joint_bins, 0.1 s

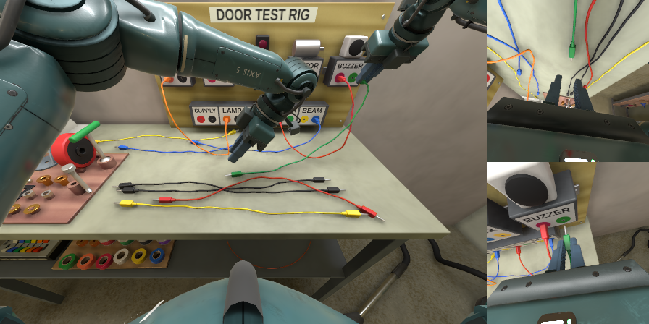R joints 124 46 -106 69 -85 74 -157, 636 -349 214, 57 0 -82, -1 -100 -1, 11. L joints 123 -9 -119 73 -62 104 -24, 448 23 84, 3 57 -82, -100 1 -2, 24. Torso joints 258. Base. Head 0 40. Camera 114 0 335, 77 0 -64, 0 -100 0

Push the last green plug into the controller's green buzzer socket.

128 128 128 128 128 128 128 1 126 128 127 127 129 128 132 56 128 128 128 128 128 128
